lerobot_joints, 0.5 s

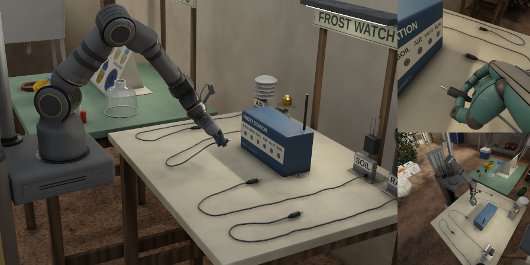R joints 39 33 39 116 93 -47 -9, 516 -121 63, 52 7 -85, -14 -98 -17, 2, tips 15 28 90, 15 48 91, 5 37 54. Torso joints 502. Camera -318 -1397 728, 47 80 -38, 86 -50 1
{"j1.pos": 39.4, "j2.pos": 33.1, "j3.pos": 39.1, "j4.pos": 115.8, "j5.pos": 93.2, "j6.pos": -47.4, "j7.pos": -9.3, "grip.pos": 3, "thumb_x.pos": 14.6, "thumb_y.pos": 27.5, "thumb_z.pos": 90.2, "index_x.pos": 15.4, "index_y.pos": 47.8, "index_z.pos": 91.2, "middle_x.pos": 5.5, "middle_y.pos": 36.9, "middle_z.pos": 54.4, "t1.pos": 501.9}

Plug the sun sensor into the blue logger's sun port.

{"j1.pos": 55.9, "j2.pos": 44.6, "j3.pos": 39.1, "j4.pos": 96.7, "j5.pos": 103.9, "j6.pos": -35.2, "j7.pos": -41.0, "grip.pos": 0, "thumb_x.pos": 15.5, "thumb_y.pos": 33.6, "thumb_z.pos": 87.9, "index_x.pos": 16.5, "index_y.pos": 42.1, "index_z.pos": 88.3, "middle_x.pos": 5.5, "middle_y.pos": 37.4, "middle_z.pos": 53.3, "t1.pos": 502.4}
